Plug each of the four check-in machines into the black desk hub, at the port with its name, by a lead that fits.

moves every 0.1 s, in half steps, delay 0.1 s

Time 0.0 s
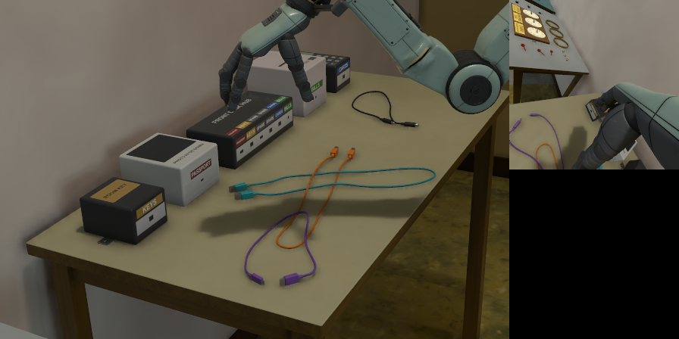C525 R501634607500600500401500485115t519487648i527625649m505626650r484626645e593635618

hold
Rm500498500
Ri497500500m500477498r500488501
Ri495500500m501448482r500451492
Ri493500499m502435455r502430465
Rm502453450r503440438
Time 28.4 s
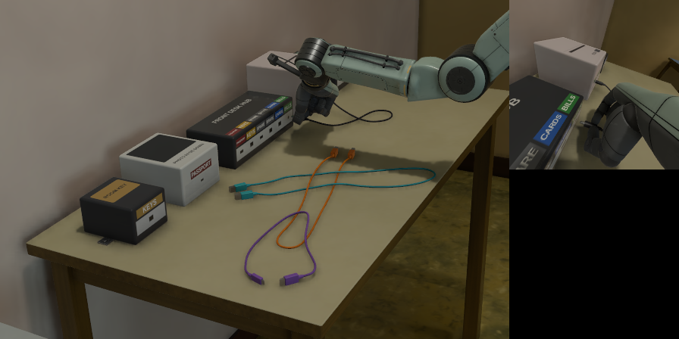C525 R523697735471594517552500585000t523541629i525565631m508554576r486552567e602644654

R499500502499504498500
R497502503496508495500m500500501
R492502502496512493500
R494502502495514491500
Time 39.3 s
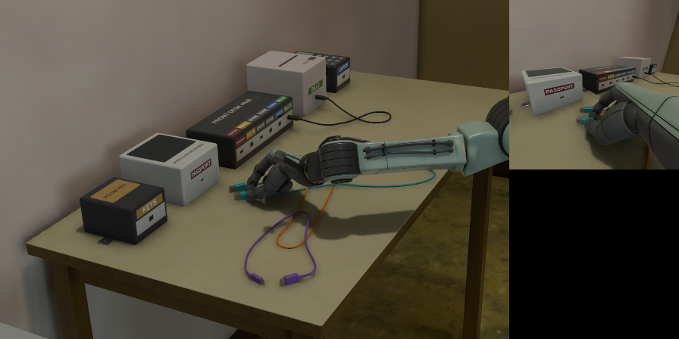C525 R493703645439578514495479598000t530560644i528585651m507549577r487545571e617659616

hold
hold
hold
R493474498496502501500
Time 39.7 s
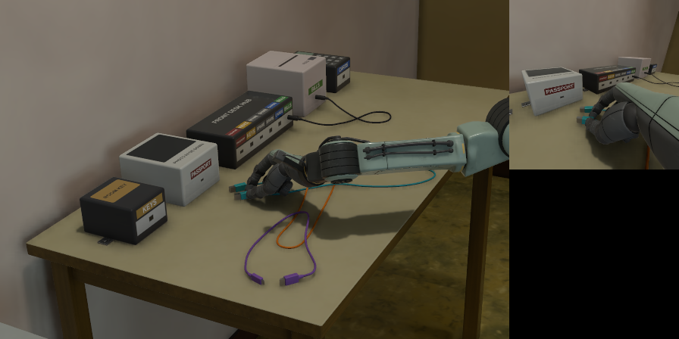C525 R493703645439578514495479598000t531562643i528586651m507549577r487545571e617659616

R486448494488504503500
R474448483479506506500
R466464477471508508500
R461476472467510509500
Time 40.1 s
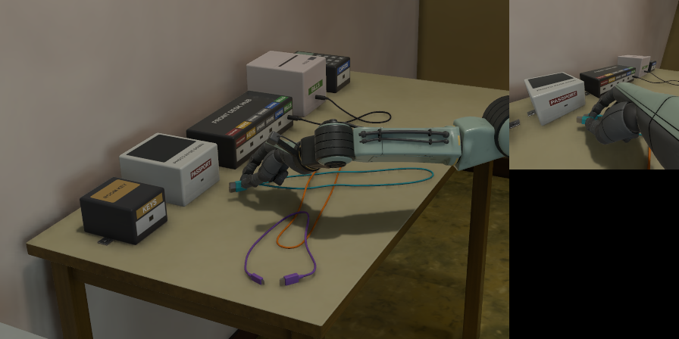C525 R488694642437577507500490600000t531562643i528586651m507549577r487545571e612656616

R463488471465512508500
R466492470465512508500
R468492470465510508500
R473492470465510508500
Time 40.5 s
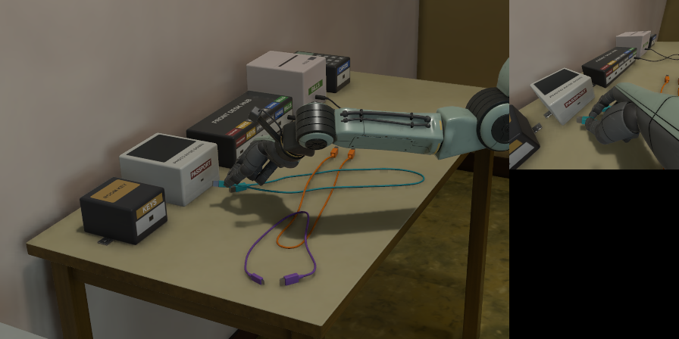C525 R480691635431572493508517598000t531562643i528586651m507549577r487545571e604652615

R475492470467512508500
R475490470467510508500
R475490470464508506500
R471488473464510506500
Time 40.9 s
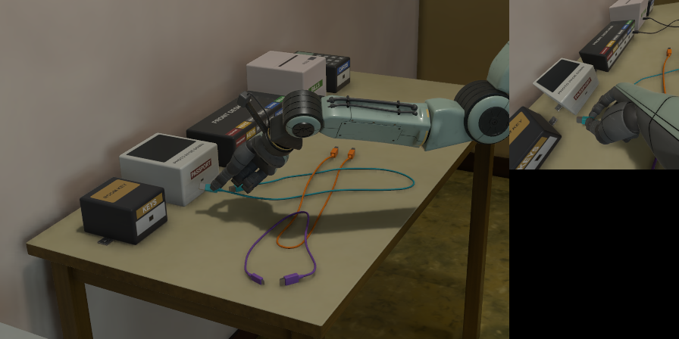C525 R474689627426564481514543589000t531562643i528586651m507549577r487545571e599648616

R467488474464510506500
R466490475464508504500
R468490476466508504500
R472492475466510506500
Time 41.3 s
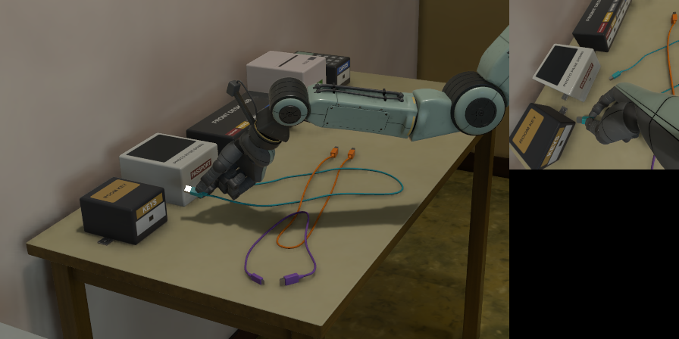C525 R466686621421554471518566573000t531562643i528586651m507549577r487545571e593643617

R477496471466510504500
R483500470464510504500
R489504468464512504500
R492510465466512504500
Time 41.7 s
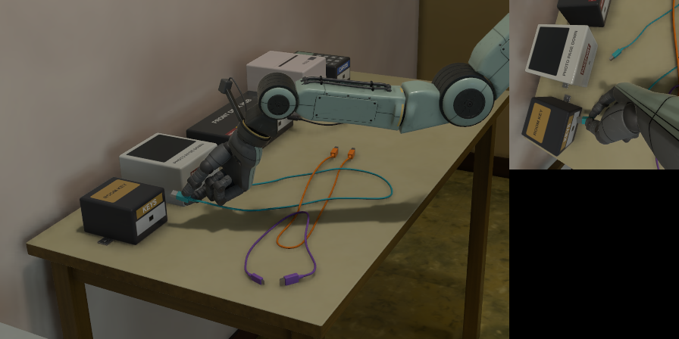C525 R461685615417543465520582554000t531562643i528586651m507549577r487545571e590641618

R490514465468510503500
R484522473468510503500
R477530484471510502500
R475528499482506501500
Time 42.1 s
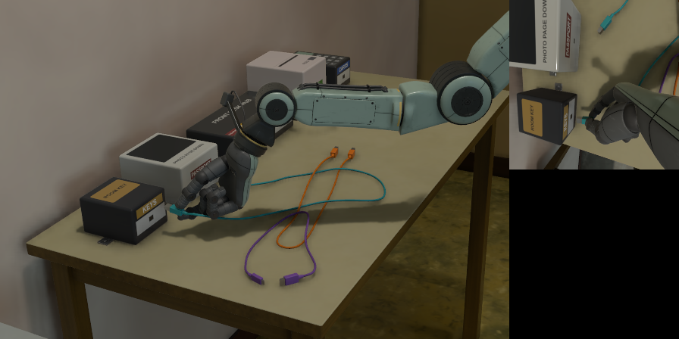C525 R457688607412530464521594526000t531562643i528586651m507549577r487545571e588639619

R478520509492504500500
R490510507
R499502502
hold
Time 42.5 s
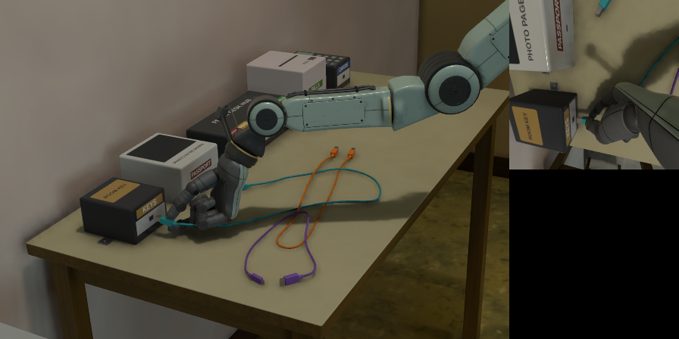C525 R453692608411527464522596519000t531562643i528586651m507549577r487545571e585635620

R500500500
hold
R498498501
Re500516500
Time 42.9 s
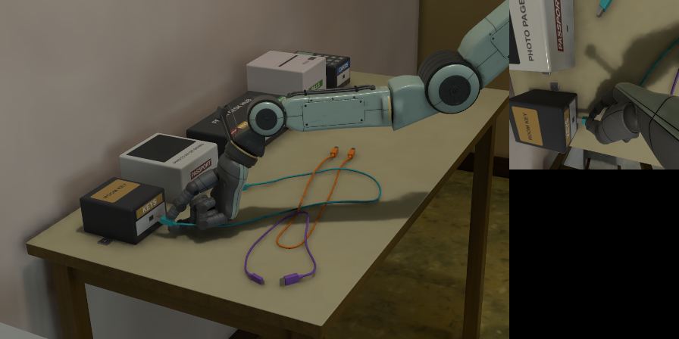C525 R453692609411528464522596520000t531562643i528586651m507549577r487545571e584635620

Re502530501
Re504536501
Re502534501
Re502536499
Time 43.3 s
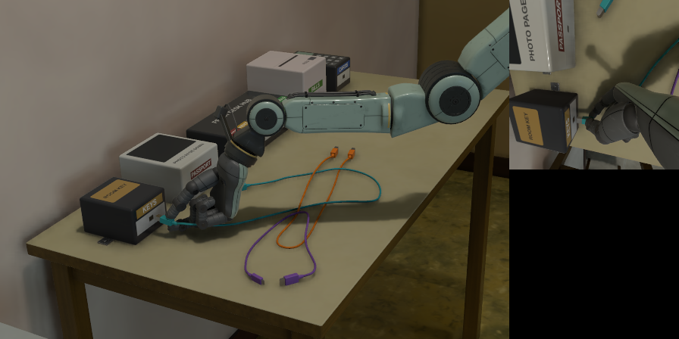C525 R453692609411528464522596520000t531562643i528586651m507549577r487545571e585642620

Re502536499
Re500534500
R499500498e500528500
Re500520500
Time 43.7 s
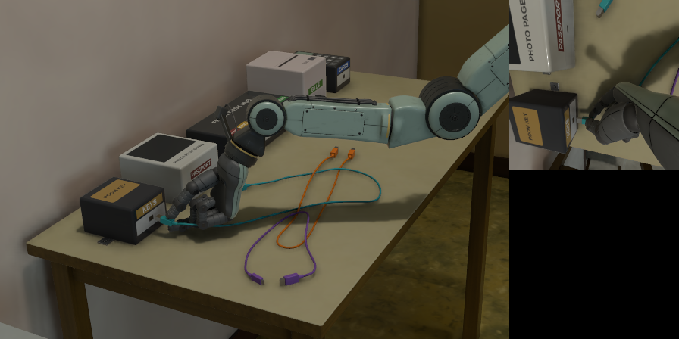C525 R453692609411528464522596520000t531562643i528586651m507549577r487545571e585648620

R500500500
hold
hold
hold
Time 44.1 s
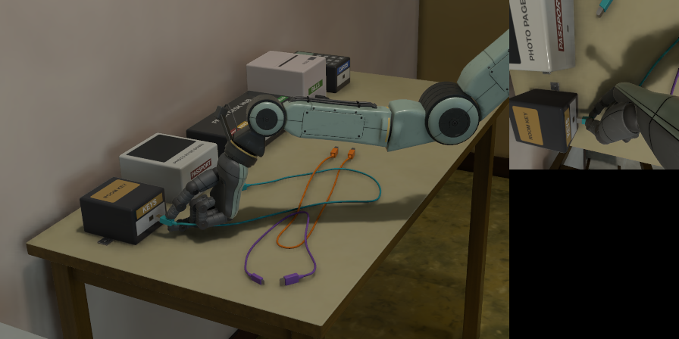C525 R453692608411528464522596520000t531562643i528586651m507549577r487545571e585651619

R496500499500500492500
R491498498500500485500
R487496500501500483500
R490498501501500483500
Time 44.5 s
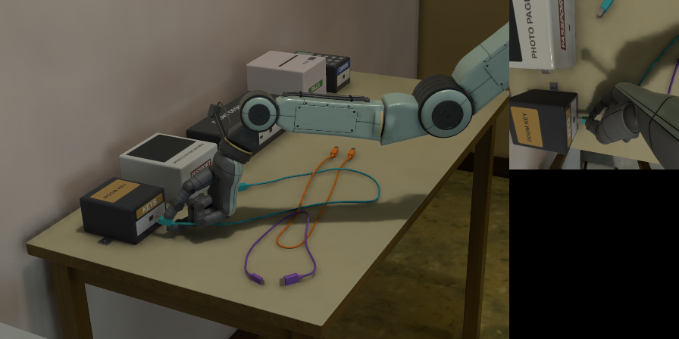C525 R452692608413534464528594520000t531562643i528586651m507549577r487545571e582647619

R494496500501502489500
R494498502
R495500504
R495498504
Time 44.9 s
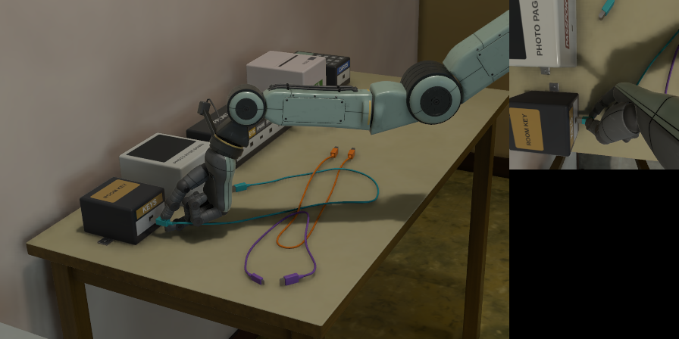C525 R450692609415540465535592520000t531562643i528586651m507549577r487545571e576640619

R495500504
R493500504
R495500504
R495500504
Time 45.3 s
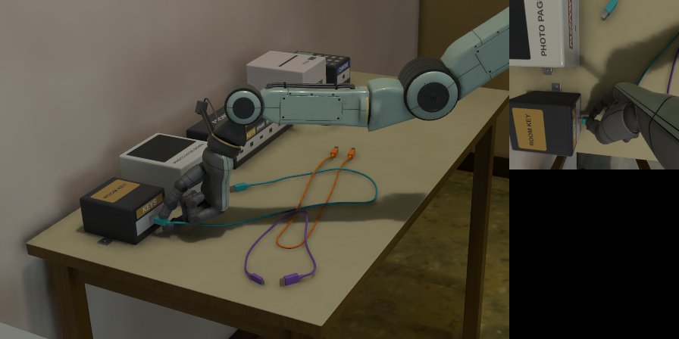C525 R449692609415540465535592520000t530562642i528586651m507549577r487545571e575638620

R495500504
hold
R496498501500500500500
hold
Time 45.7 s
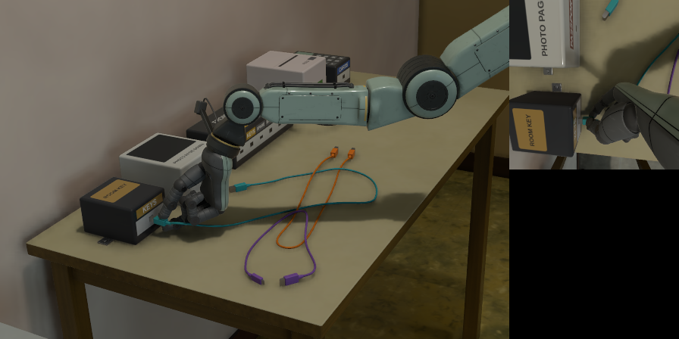C525 R449692610415540465535592520000t530563642i528586651m507549577r487545571e574637620

hold
R493500504
R491498505
R489496505
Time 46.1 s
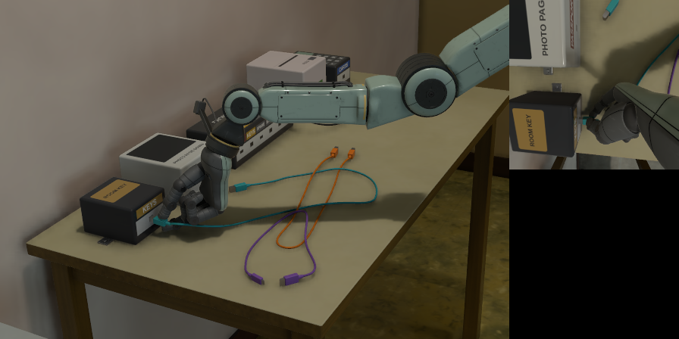C525 R449692610415540465535591520000t529563642i528587652m507549577r487545571e574636620

R487498504
R487498504
R487496506
R485498506
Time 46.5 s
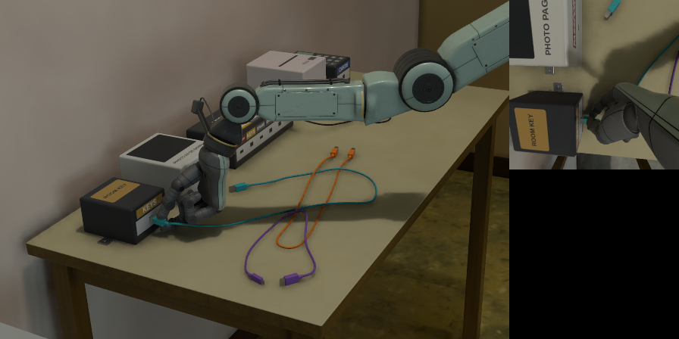C525 R448692610416541465536591520000t529564641i527587651m507549577r487545571e572634620

R483498505
R488496503
R494498502
hold
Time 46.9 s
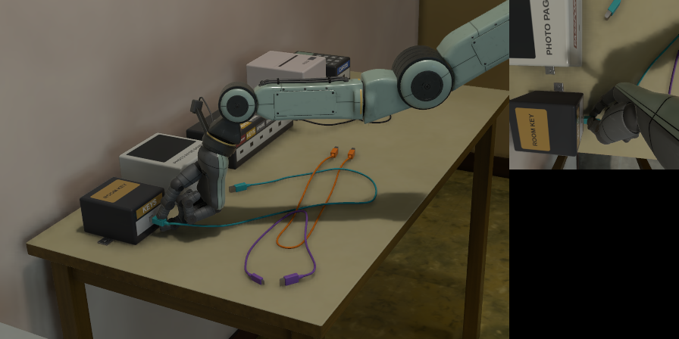C525 R448692610416541465536591520000t528564641i527588652m507549577r487545571e572634620

R493498504
hold
hold
R494498502
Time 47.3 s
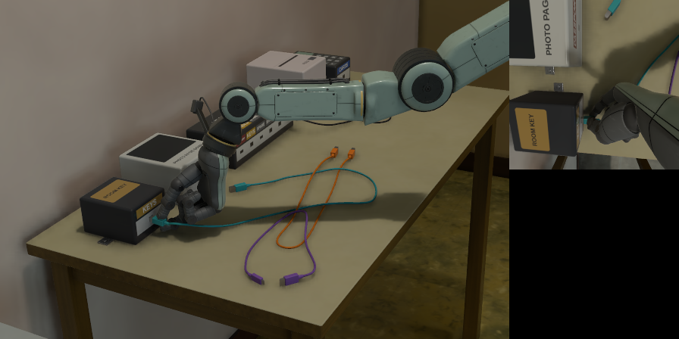C525 R448692610416541465536591520000t529564641i527588652m507549577r487545571e572634620

hold
R494498502
hold
hold
R496498501
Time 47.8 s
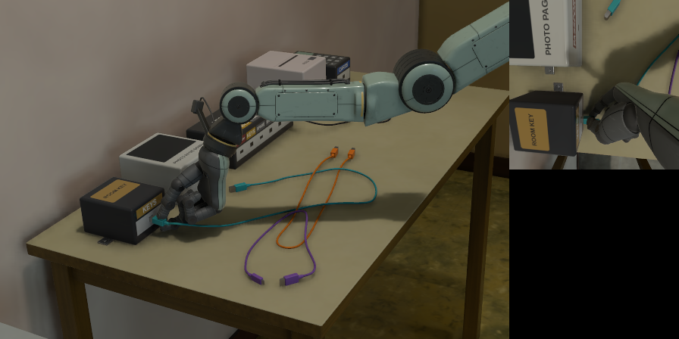C525 R448691610415540465536591520000t529564641i528588652m507549577r487545571e573634620

hold
R496498501
hold
hold
Rt499478508i500503500
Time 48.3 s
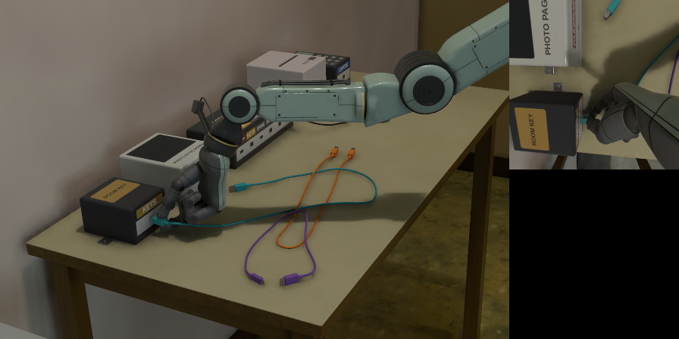C525 R448691610415540465535591520000t529564641i528588652m507549577r487545571e573635620

Rt499466510i500504500
Rt500460510i500506500
Rt500488503i500504500
Rt499510498i500500499
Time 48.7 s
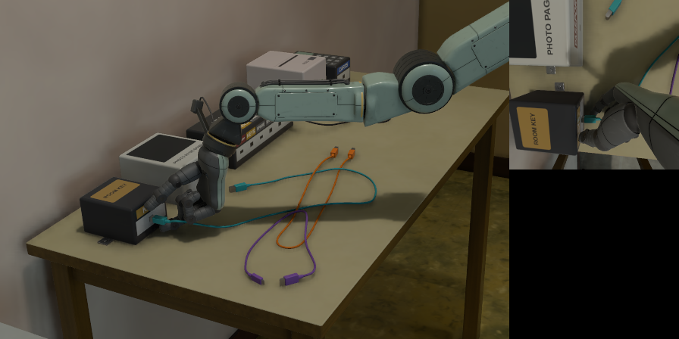C525 R447691610415540465535592520022t528529652i528593652m507549577r487545571e573635620

Rt499530493i500498499
Rt498519496
Rt499506499
Rt499496501
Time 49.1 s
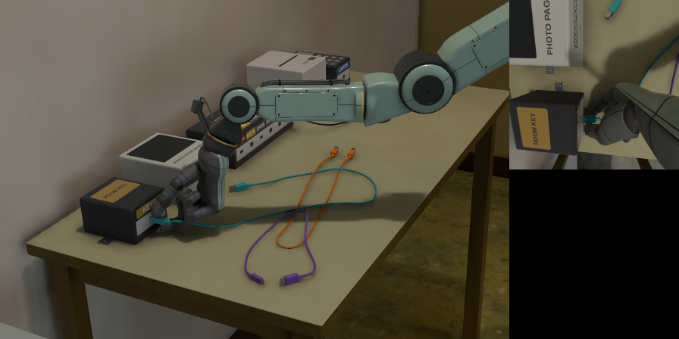C525 R447691610415540465535592520000t527554647i528591651m507549577r487545571e573635620

Rt499495501
hold
hold
R503500497 B501500499
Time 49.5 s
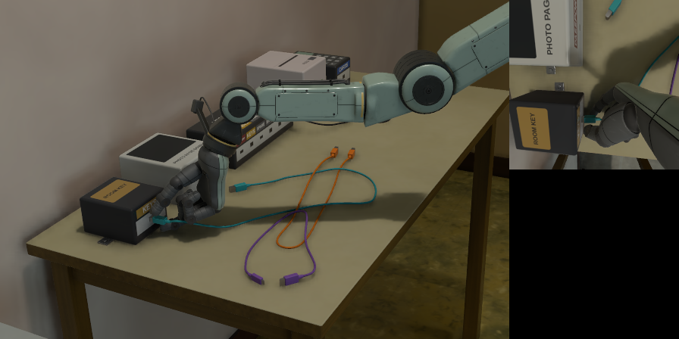C525 R447691610415540465535592520002t526548648i528591651m507549577r487545571e573635620

R508500493500498500500 B503500497
R512500492 B506500494
R518502489500498500500 B509500490
R523502485 B511500487
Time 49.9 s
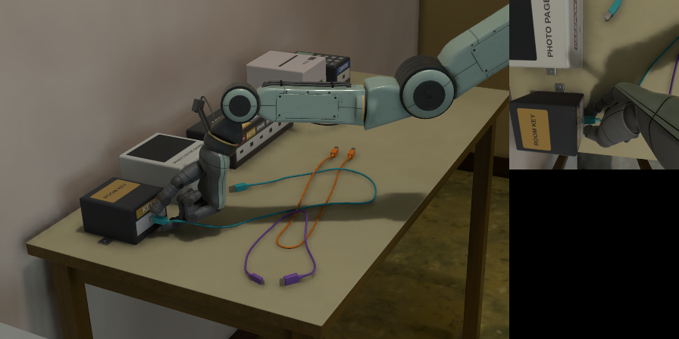C525 R448691612415540466535592520002t526548648i528591651m507549577r487545571e573639621

R525502480500496500500 B512500486
R528500473 B513500485
R530498466500496500500 B514500485
R529500464500494500500t501499501 B514500486
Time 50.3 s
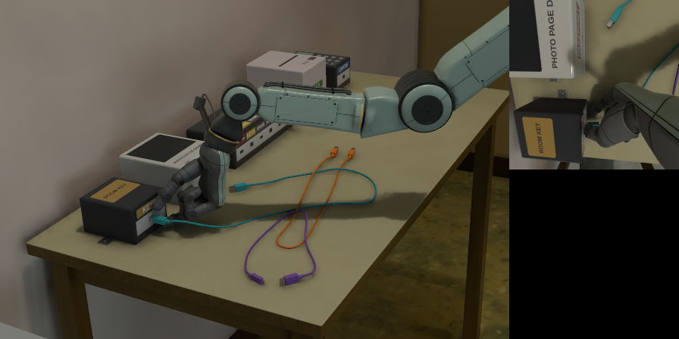C525 R448691615414540467535591519002t525549648i528591651m507549577r487545571e573647622

R525502464498494501500t502499501 B512500487
R519500465498494501500t503500501 B510500488
R514498469500496500500t504501500 B508500491
R509500472500496500500t505501499 B505500495
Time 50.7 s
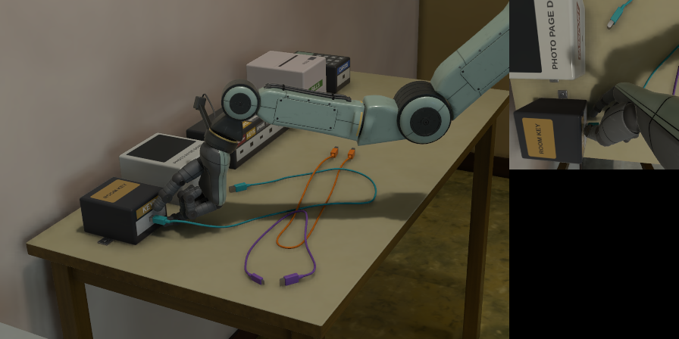C525 R448691615415540467535592519001t525550648i528591651m507549577r487545571e573651622

R503500474t505500498
R500498479500498500500t503499498
R502498485500498500500t498498500
R501500489500498500500t496498502
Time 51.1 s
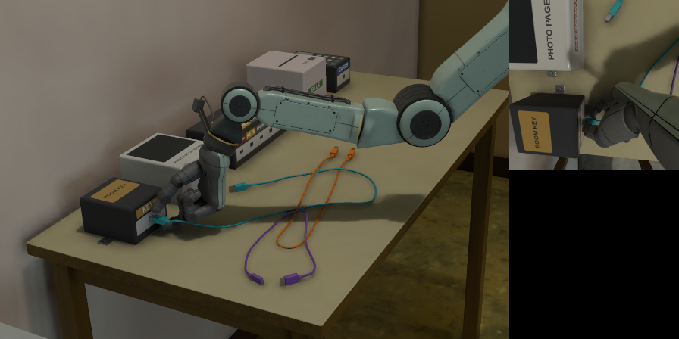C525 R448691611415540466535592520001t530550646i528591651m507549577r487545571e573652621

hold
hold
hold
R503500495513500494500
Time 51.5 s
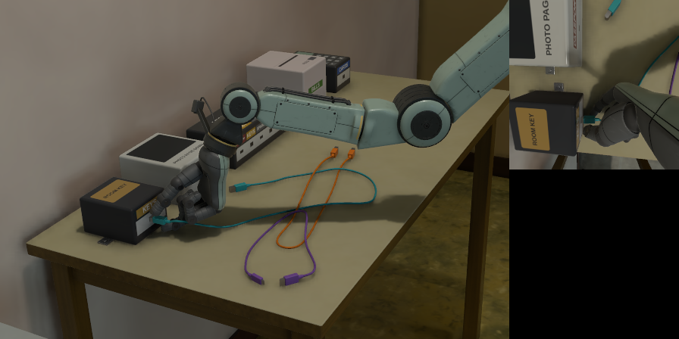C525 R448691610415540465535592520003t526548649i528591651m507549577r487545571e573652620

R506500492523500487500
R507500490527500484500
R507502490529500483500
R507502490529500485500
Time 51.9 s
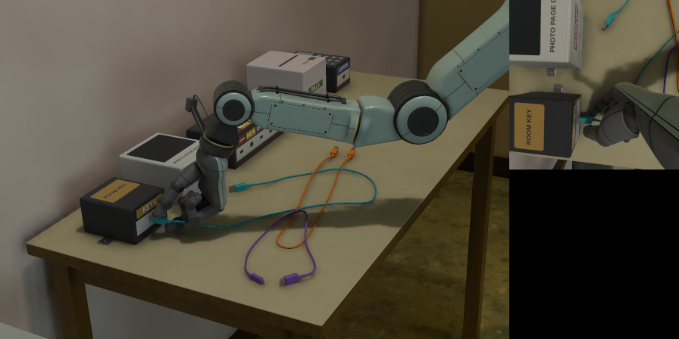C525 R449692608420553472543583535003t526548649i528591651m507549577r487545571e570648616

R507502490527500486500
R507504490527500484500
R505502490525500486500
R503502495516500491500
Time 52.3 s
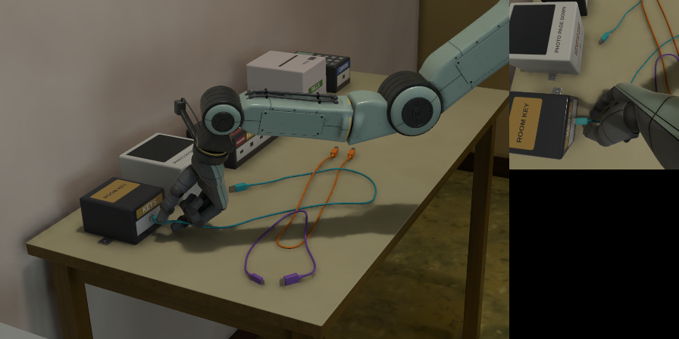C525 R451693607428567486552567552003t526548649i528591651m507549577r487545571e563639608

hold
hold
R502500499
hold
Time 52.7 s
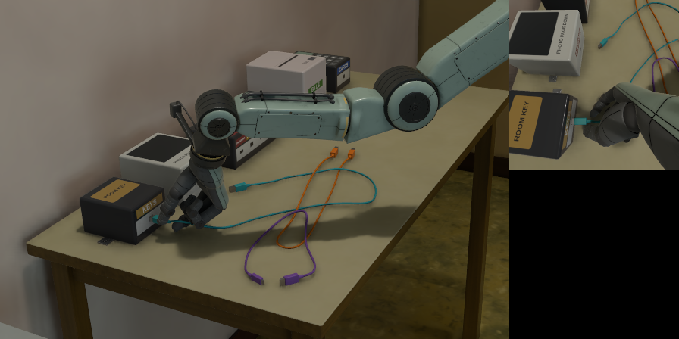C525 R451694607429569488554565554003t526548649i528591651m507549577r487545571e562638607

Rt501512495i499493499
Ri500492501
Rt501509496i500492501
Ri501492501
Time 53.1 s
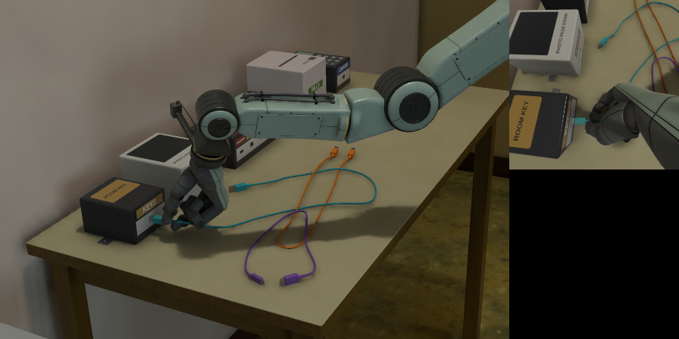C525 R452694607429569488554565554000t527558644i527584651m507549577r487545571e563638607

Ri500489499
Ri499490499
Ri499487497
Rt501504499i499485496
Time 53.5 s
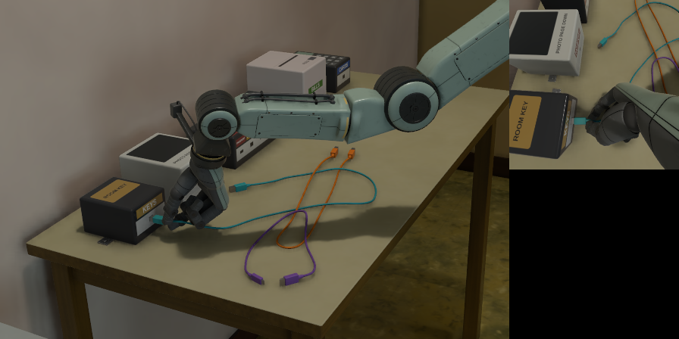C525 R452694606429569488554565554000t527557645i527578652m507549577r487545571e563638607

Rt502506498
Rt502509497i499486496
Rt503512495
Rt503513494
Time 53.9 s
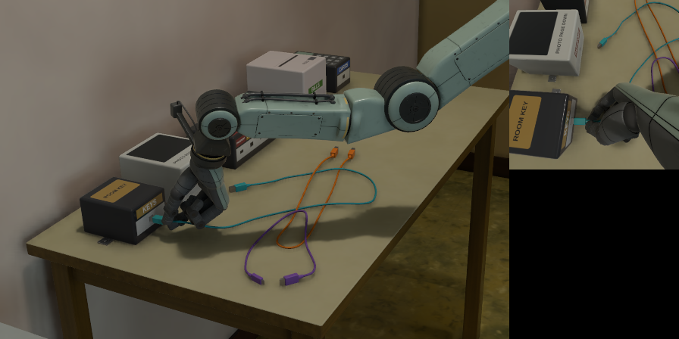C525 R452694606429569488554565554000t527557645i527576651m507549577r487545571e563638607

hold
hold
R494498500
R490496501
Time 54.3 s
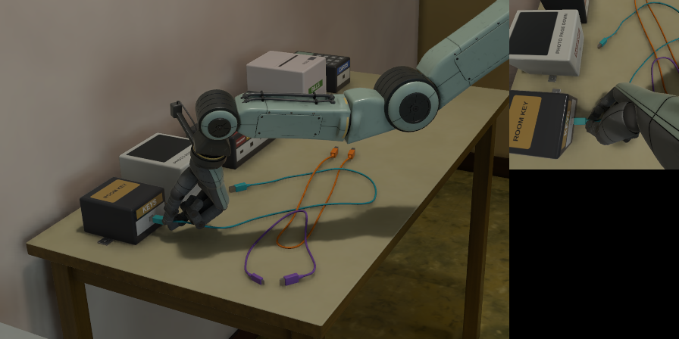C525 R452694606429569488554565554000t527558645i526576651m507549577r487545571e563638607

R488496503
R485498506
R481496507
R479496508
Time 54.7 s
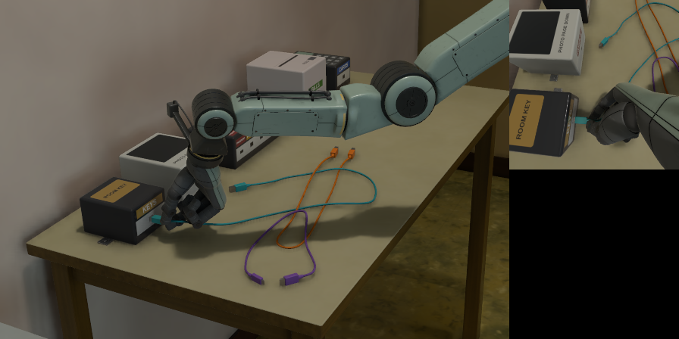C525 R450693606429570488554565554000t526559644i526577651m507549577r487545571e560634607

R479496512
R481496512501500502500
R484496511t503500500
R484496509t505499500
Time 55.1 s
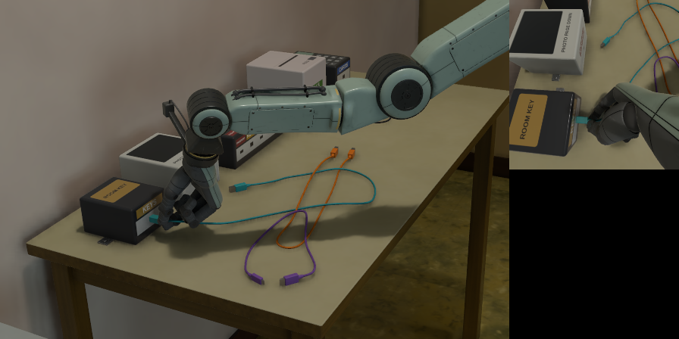C525 R449693607429570488555564553000t525560644i525578652m507549577r487545571e559632607

Rt508499500
Rt509500500
Rt509502500
R488494508
R491494505
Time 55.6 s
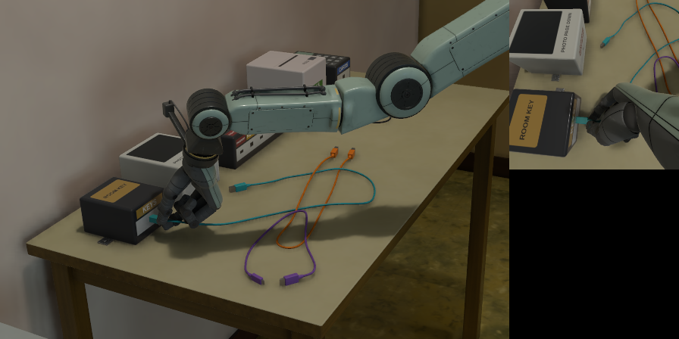C525 R449693607429570488555564553000t526558645i525577651m507549577r487545571e559632607

R492494502
R494494502
hold
hold
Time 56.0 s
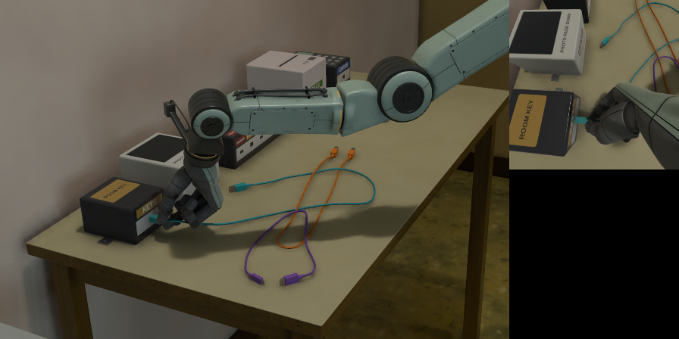C525 R449693607429570488555565553000t528558645i526576651m507549577r487545571e560633607

R493496504t500503498i500508500
Rt499504497i499509500
R493496504t500506496
Ri499510500
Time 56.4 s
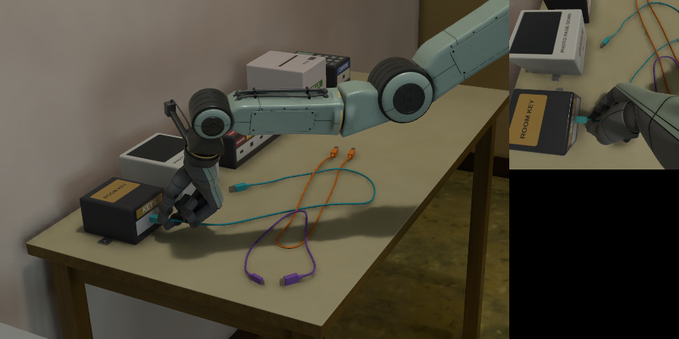C525 R449693607429569488554565554000t526560643i525584651m507549577r487545571e559633607

Rt503502498i500509500
Rt505500500i500506500
Rt504499502
Rt502501501i501499501
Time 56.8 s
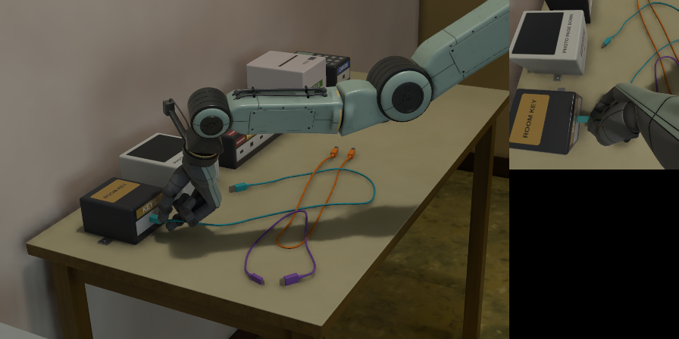C525 R448693607429569488554565554000t527562642i525592651m507549577r487545571e559633607

Rt500502500
Rt499499501i500499500
Rt500497502
Rt499495502
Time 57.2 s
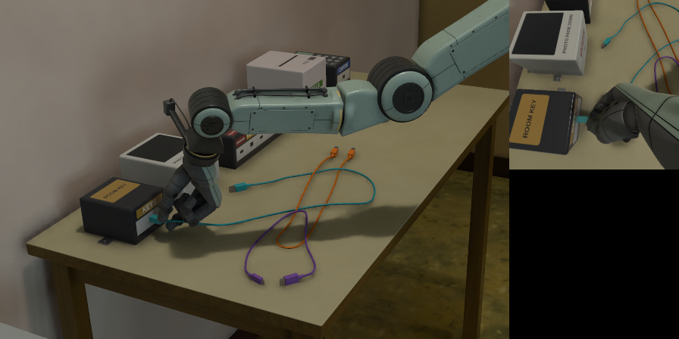C525 R448693607429569488554565554000t527562643i526591652m507549577r487545571e560633607

Rt499493502
R499500498t499492502
R502494499t499492502
R508490500t500496501
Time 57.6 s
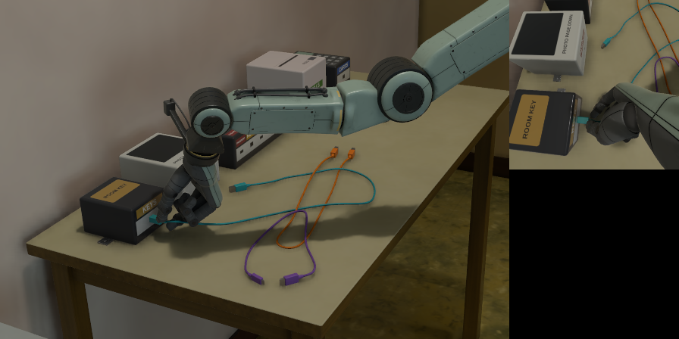C525 R449693607429569488554565554000t526557645i525591652m507549577r487545571e560633607

R515484502t502503499i501501499
R520474505t502506499i502502499
R525464507502498499500t501506499
R522466510508494500500i501502499
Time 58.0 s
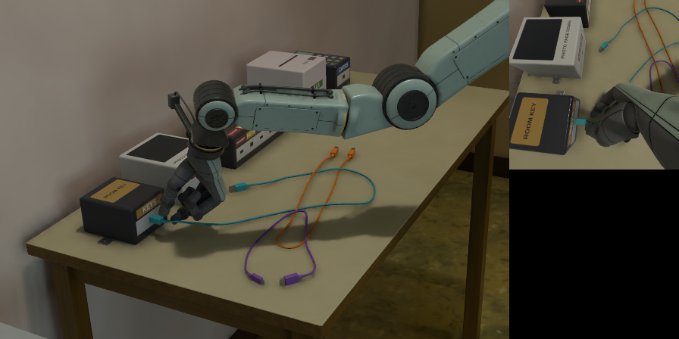C525 R452689607429569488554565554000t527556645i526592651m507549577r487545571e562638608

R517490514518488499500
R515510516525484499500
R520512513527482500500t500500499
R524510510527482500500
